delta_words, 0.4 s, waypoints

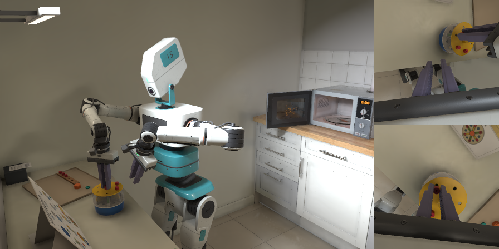R -382 631 1259, 0 100 0, -96 0 30, 15. L -234 556 1170, -34 86 37, -59 -50 63, 20. Base. Camera 778, -1 27 96, 100 3 0

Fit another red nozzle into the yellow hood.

R left 1 down 24 away 1 tipaway 0 close 15 L right 0 B500500500
